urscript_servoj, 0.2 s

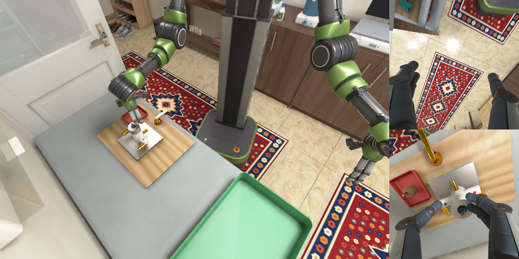R joints 4 25 67 -34 -111 -64, 577 -304 162, 1 3 -100, 59 80 3, 45, tips 0 -31 145, 12 30 146, -12 32 147. L joints 41 33 50 -27 -113 -45, 442 593 139, 0 0 -100, -100 0 0, 126, tips 0 75 145, 12 -74 147, -12 -74 147. Torso joints 773. Base. Camera 973 209 828, -53 -28 -80, -41 91 -5
servoj([0.0615, 0.4279, 1.1766, -0.5910, -1.9449, -1.1227]) # right
rq_move(164) # right
set_thumb([0.000, -0.031, 0.145]) # right
set_index([0.012, 0.030, 0.146]) # right
set_middle([-0.012, 0.032, 0.147]) # right
servoj([0.7137, 0.5682, 0.8746, -0.4717, -1.9642, -0.7795]) # left
rq_move(0) # left
set_thumb([0.000, 0.075, 0.145]) # left
set_index([0.012, -0.074, 0.147]) # left
set_middle([-0.012, -0.074, 0.147]) # left
set_torso([0.773])
set_base([0.000, 0.000, 0.0000])

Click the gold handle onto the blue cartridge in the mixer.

servoj([0.0544, 0.2213, 1.4115, -0.6001, -1.8850, -1.2483]) # right
rq_move(178) # right
set_thumb([0.000, -0.028, 0.145]) # right
set_index([0.012, 0.027, 0.146]) # right
set_middle([-0.012, 0.028, 0.146]) # right
set_base([0.000, 0.000, -0.0002])
